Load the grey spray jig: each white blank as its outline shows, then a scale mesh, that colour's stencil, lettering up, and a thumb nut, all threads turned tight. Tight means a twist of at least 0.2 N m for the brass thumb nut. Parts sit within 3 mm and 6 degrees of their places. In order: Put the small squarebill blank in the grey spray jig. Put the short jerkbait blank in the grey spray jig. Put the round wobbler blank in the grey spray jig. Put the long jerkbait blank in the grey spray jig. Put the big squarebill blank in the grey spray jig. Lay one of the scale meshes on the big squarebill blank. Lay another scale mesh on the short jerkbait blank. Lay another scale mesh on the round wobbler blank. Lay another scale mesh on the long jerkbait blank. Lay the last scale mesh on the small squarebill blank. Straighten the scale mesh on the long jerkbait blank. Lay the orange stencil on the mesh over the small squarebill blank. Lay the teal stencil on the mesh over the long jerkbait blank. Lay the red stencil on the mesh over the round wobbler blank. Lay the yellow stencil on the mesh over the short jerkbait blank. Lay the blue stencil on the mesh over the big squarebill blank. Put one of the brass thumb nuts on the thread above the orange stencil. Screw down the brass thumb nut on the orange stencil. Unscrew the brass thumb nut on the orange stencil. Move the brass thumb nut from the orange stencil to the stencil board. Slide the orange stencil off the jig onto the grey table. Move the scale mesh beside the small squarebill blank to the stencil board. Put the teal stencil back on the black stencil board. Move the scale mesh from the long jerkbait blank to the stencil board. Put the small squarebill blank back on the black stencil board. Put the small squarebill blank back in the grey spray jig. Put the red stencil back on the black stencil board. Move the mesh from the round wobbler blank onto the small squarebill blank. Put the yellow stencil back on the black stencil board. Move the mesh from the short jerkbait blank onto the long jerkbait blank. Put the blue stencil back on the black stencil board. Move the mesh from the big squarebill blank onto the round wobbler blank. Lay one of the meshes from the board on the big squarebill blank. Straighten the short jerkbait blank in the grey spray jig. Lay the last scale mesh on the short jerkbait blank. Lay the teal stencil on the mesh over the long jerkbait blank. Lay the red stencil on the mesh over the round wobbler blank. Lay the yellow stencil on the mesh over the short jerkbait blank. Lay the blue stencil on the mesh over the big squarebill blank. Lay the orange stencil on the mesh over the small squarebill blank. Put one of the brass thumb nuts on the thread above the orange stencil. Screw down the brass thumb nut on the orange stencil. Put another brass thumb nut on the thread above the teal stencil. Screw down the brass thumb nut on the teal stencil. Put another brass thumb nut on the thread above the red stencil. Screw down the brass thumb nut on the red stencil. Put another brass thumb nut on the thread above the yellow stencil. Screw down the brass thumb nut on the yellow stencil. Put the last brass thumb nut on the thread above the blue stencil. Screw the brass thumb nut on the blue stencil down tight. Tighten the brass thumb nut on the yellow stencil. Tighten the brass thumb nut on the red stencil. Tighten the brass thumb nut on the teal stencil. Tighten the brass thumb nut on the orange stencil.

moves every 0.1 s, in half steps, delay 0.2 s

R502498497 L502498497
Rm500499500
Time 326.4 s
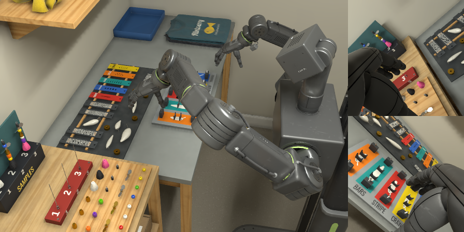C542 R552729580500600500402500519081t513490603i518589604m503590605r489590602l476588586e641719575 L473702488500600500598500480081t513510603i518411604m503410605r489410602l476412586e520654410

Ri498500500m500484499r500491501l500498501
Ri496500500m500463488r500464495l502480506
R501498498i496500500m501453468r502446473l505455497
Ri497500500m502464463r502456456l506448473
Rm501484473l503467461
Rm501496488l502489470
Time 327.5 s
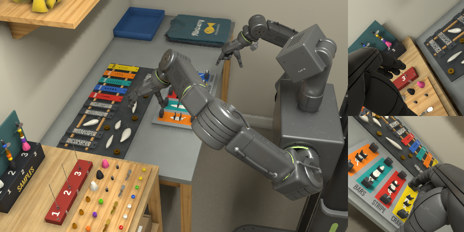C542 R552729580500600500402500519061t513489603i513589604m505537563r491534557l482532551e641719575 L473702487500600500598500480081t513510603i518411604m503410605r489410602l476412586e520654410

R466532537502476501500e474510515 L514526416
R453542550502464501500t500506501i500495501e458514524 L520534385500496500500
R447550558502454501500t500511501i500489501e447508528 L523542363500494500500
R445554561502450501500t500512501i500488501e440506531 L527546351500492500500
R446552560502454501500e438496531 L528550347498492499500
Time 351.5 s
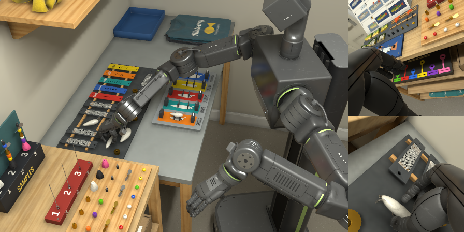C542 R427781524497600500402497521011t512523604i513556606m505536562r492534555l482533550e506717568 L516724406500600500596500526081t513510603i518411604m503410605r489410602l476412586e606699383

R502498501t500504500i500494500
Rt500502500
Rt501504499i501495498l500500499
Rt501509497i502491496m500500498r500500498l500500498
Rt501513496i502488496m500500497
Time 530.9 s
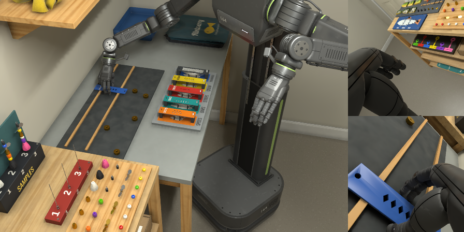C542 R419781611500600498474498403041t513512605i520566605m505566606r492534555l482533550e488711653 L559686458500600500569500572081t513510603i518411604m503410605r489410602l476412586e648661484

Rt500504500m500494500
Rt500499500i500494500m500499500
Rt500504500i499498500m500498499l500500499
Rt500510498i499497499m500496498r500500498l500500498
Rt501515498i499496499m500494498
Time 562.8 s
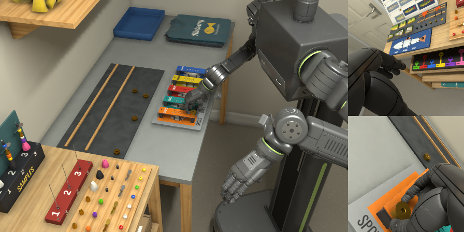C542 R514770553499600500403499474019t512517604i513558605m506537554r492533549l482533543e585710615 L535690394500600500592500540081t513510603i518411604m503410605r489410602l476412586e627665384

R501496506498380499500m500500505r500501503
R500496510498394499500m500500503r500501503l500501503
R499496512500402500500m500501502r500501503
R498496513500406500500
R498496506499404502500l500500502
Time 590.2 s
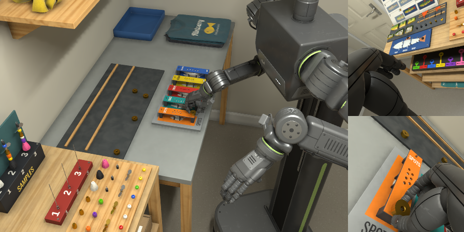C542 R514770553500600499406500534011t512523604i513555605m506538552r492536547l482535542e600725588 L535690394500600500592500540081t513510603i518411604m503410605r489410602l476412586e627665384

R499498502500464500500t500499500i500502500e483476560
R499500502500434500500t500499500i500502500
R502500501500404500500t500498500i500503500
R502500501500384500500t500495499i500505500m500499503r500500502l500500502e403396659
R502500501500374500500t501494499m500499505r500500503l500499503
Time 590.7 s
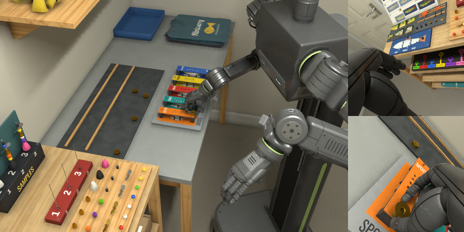C542 R513770553500600500400500502016t512519605i513557605m506538552r492535548l482535542e595718602 L535690393500600500592500540081t513510603i518411604m503410605r489410602l476412586e627665384

R503500500500370500500i499504501r500499503l500498505
R503500500498370499500t500499500m499500505r500499505l500499503
R504498505498376499500m499500505
R501498513500388500500r500500503l501500501
R497498518502396501500m500500503r500500502l501500503
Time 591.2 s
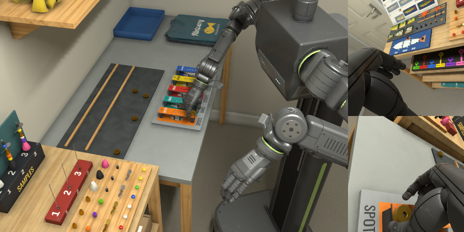C542 R514771551500600500441500419023t513515604i512563606m505537560r492534553l482533547e562692626 L535690394500600500592500540081t513510603i518411604m503410605r489410602l476412586e627665384

R498496513500394500500l501499502
R501496506498382499500t500501500i500496499l500500502
R504494498496374499500t500505500i500493499
R504494495494370498500
R504494495497382498500
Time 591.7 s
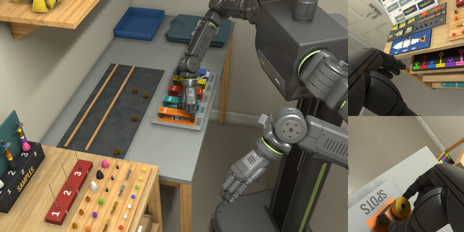C542 R514771554499600501519501402020t512516604i513560605m505537562r492534555l482533550e546687624 L535690394500600500592500540081t513510603i518411604m503410605r489410602l476412586e627665384

R502496497498402499500t500503500i500496500
R501498498501450498500t500503500
R503498500501504498500
R503500502501556498500i500497500
R503500502500588500500t500508499i501492498m500500498r500500498l500500498
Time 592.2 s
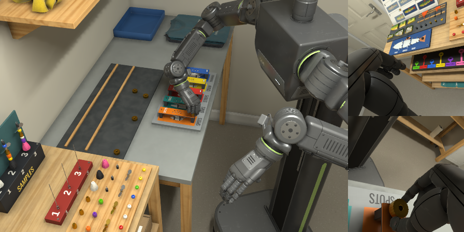C542 R514770553500600500567500426013t513520604i513556605m505537562r492534555l482533550e540694617 L534690394500600500592500540081t513510603i518411604m503410605r489410602l476412586e627665384

R500500503500606500500t501513497i502487496m500500497
R500500503500612500500t502513496r500500497l501500498
R499500502499610502500t503515496i502485495m500500497l501500498
R502498501497606500500r500500498
R503498500497602500500t503513497m500500497r500500498l500500498e549494518
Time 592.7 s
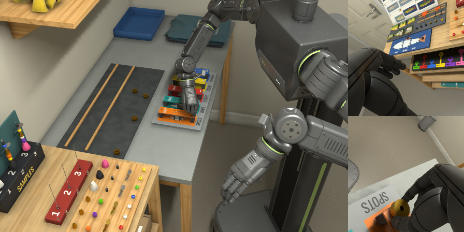C542 R514771553500600502501502400010t512523604i513554605m505537559r492534553l483533548e548686625 L535690394500600500592500540081t513510603i518411604m503410605r489410602l476412586e627665384

R502498497494602501500r500500498l500500498
R502498497496606502500e614570494
R501498498498612503500i502486496m500500498r500500498l500500498
R499498504500618503500t506515496i502490497m500500498r499500498
R500498507500620503500t507514497i501492498m500500498
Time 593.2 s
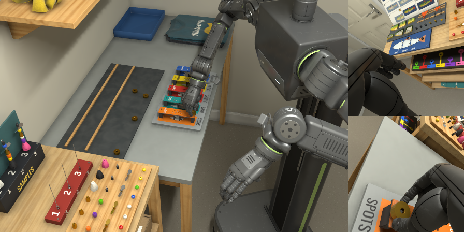C542 R514771553501600499433500426011t509520604i513551605m505537556r492533550l482533545e564693626 L534690394500600500592500540081t513510603i518411604m503410605r489410602l476412586e627665384

R501498506502620501500t507512497i501493498m500500498r500501499l500501499
R502498504502618501500t506510498i500494498m500501498r500501499
R502498504502610501500t506508498i501495498
R502500501502596501500t505507499m500500501r500501500l500501500
R502500501500572500500t502504499i501497499m500500501
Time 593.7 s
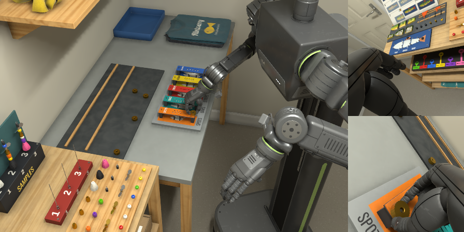C542 R513770554500600499400500502012t512521604i513553605m505538553r492534548l482534543e594718603 L535690394500600500592500540081t513510603i518411604m503410605r489410602l476412586e627665384

R502498501500544500500t499500500i500499500r500500501l500499500
R502498501500508500500t498499500i499500500r500499500l500499500e502504491
R500500500500472500500t499498500i500501500m500500499e486482547
R500500503502436501500t500498500i500501500
R502500501502404501500t500497500i500502500
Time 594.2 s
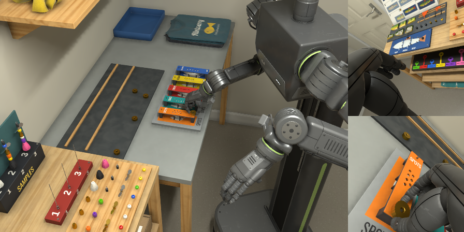C542 R513770553500600499404500527014t511520604i512555605m505538554r492534548l482534544e598723592 L535690393500600500592500540081t513510603i518411604m503410605r489410602l476412586e627665384

R502500501500384500500t500494500i500508500m500499503r500500502l500500501
R501500498500374500500t501496500m500499506r500501504l500501503e365372657
R501500498498370499500t501498500m500499506r500500504l501499504
R503500500498370499500m500500505r500499503l500499502
R502498507498376499500m500500504r500499503l500500501
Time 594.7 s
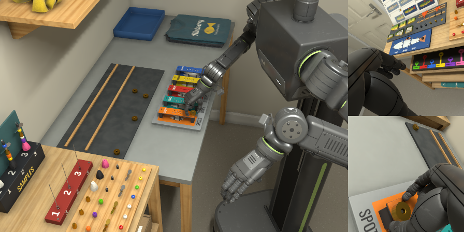C542 R514771552499600500415499448022t512515604i513563605m505536558r492534552l482534546e577703621 L535690394500600500592500540081t513510603i518411604m503410605r489410602l476412586e627665384

R501496513500388500500l500500501
R497496518500396500500
R498496513500394500500r500501501l501499503
R499496504497382500500t500502500i500498500
R502494497496374499500t500505500i500495500l500500502
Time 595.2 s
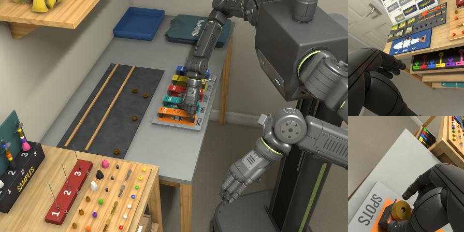C542 R514771554500600502483502402023t512515604i513563605m505536562r492533555l482533548e549684626 L534690394500600500592500540081t513510603i518411604m503410605r489410602l476412586e627665384

R502494494494370498500
R502494494497382498500t500505500i500495500
R502496497498402499500t500504500i500495500
R501496498500450500500t500504500
R503498500500504500500t500501500i500498500
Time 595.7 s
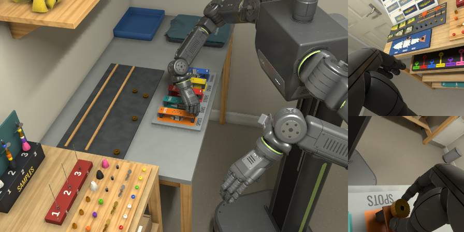C542 R514771553500600499564500423014t513521604i513557605m505536562r492534555l482533550e541693618 L534690394500600500592500540081t513510603i518411604m503410605r489410602l476412586e627665384

R502498501500556500500t500505499i500495499l500500499
R502500501500588500500t501511497i502489497m500500498r500500498l501500498
R502500501498606499500t501515496i502486495m500500497 L503498502
R500500500498612499500t503514496r500500497l501500498
R500500503500610500500t503515496i501486495m500500497l500500498
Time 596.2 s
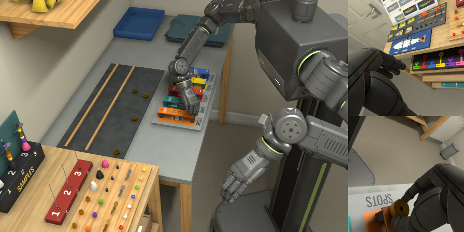C542 R514771553500600500534500406010t511523604i513554605m505536560r492534554l483533549e545689622 L535690394500600500592500540081t513510603i518411604m503410605r489410602l476412586e627665384

R502498501500606500500i502486496r500500498l500500498
R504498498497602500500m500500497r499500498l500500498e549496518
R504498495494602501500t502513496r499500498
R502498494494606501500t503514496m500500497r500500498l500501498e615570495
R501498498498612503500
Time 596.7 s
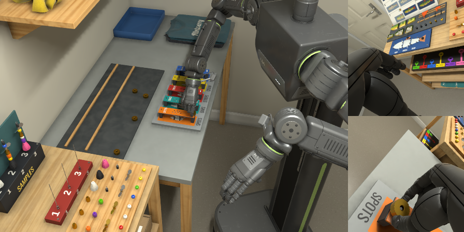C542 R514771553501600501458501409010t510523604i513554605m506537556r492534551l482533546e554686627 L534690394500600500592500540081t513510603i518411604m503410605r489410602l476412586e627665384

R499498504500618503500t508516496i501490497m500500498r500501498l500501498
R500498507502620504500t509516497i501493498m500501498
R501498506502620501500t509514497
R502498504502618501500t507513497i501494498r500501499l500501499
R502498504502610501500t506511498i500494498
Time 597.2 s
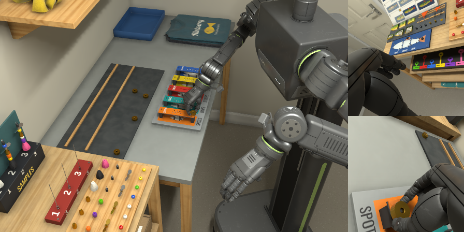C542 R513771553500600499405500469011t511521604i513553605m506537553r492535548l482534544e584709615 L535690394500600500592500540081t513510603i518411604m503410605r489410602l476412586e627665384

R502498501502596501500t505509498i500495498e564578359
R501498498500572500500t504509498i501494498
R501498498500544500500t503510498i501493498
Rt503513497i502489497
Rt503515496i502486496r500501500
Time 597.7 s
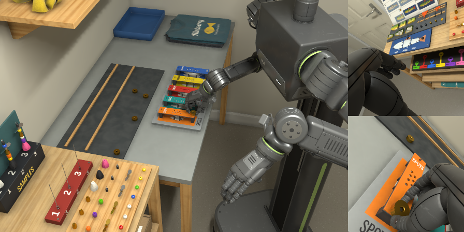C542 R514770553500600499405500531011t513522604i513555605m506538553r492535547l482535543e599724590 L535690394500600500592500540081t513510603i518411604m503410605r489410602l476412586e627665384

hold
hold
Rt502511497i501490497
R499500502499496502500t501504499i500496499
R499500502500476500500t500499500i500501500
R499500502500450500500
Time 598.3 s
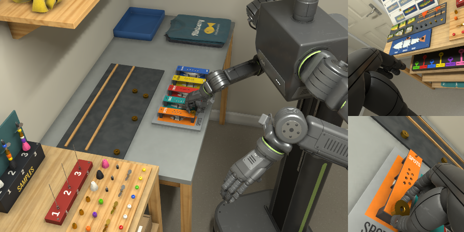C542 R514770553499600499406500533011t513522604i513554605m506538553r492536547l482535543e599725589 L535690394500600500592500540081t513510603i518411604m503410605r489410602l476412586e627665384

R500500500501418498500t500499500i500502500e451438620
R502500501500396500500t500498500i500503500
R502500501500382500500t500495500i500506500m500500501r500499501l500500501
R502500501500376500500t500494500i500506500m500499505r500498503l500499503
R503500500498374499500t500495500i500505500m500498506r500500503l500499502
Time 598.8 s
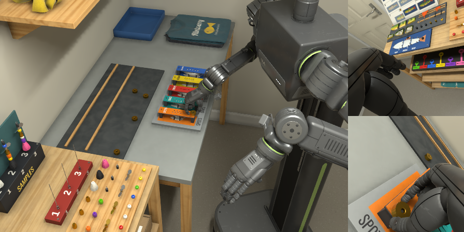C542 R514771553500600500403500476017t513518605i513558605m506538553r492536548l482535543e588712612 L535690394500600500592500540081t513510603i518411604m503410605r489410602l476412586e627665384

R503498502498376499500t500499500m500499506r500500504l501498504
R501498508498386499500m500500505r500500502l500500503
R499496514500396500500r500500502
R497496515500406500500r500500502l500500501
R498496509499414502500l500500501
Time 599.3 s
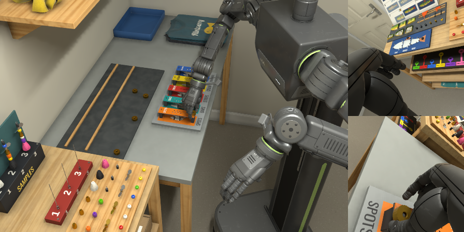C542 R514771552500600500458500409022t513515605i513563605m506536561r492535552l482534548e555687627 L534690394500600500592500540081t513510603i518411604m503410605r489410602l476412586e627665384

R502496501496432499500
R502496497496460499500r500499501l500500501
Rr500499502l501499502
Rl501499501
R502498501500498500500
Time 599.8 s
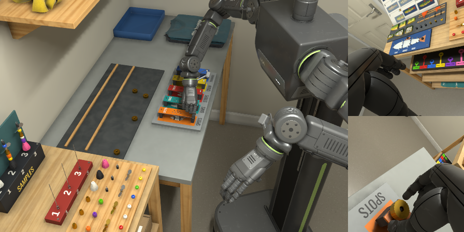C542 R514770553500600499500499400022t513515605i513563605m506536562r492534555l482533549e548685625 L535690394500600500592500540081t513510603i518411604m503410605r489410602l476412586e627665384

hold
hold
R503500502501500498500t500503500i500497500
Rt500509500i500491500
R502500504501500498500t500503500i500497500
R500500503501500498500t500510498i501491498m500500499r500500499l500500499
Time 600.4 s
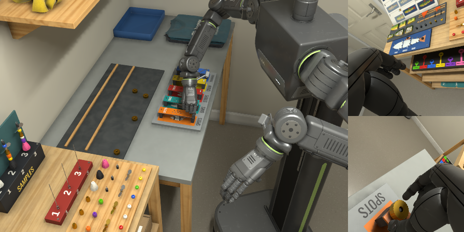C542 R514770553501600500501500400018t513518605i513560605m506536562r492534556l482533550e548685625 L534690394500600500592500540081t513510603i518411604m503410605r489410602l476412586e627665384

R502500501t499500500i500496500m500500501r499500500l500500501
R503500500500502500500t500505499i501495499l500501500
R503498500499510502500t501512497i502488497m500500499r500500498l500500499
R502500501500518503500t502520493i503482493m500500497
R502500501500530503500t502521493i503482493l501500498
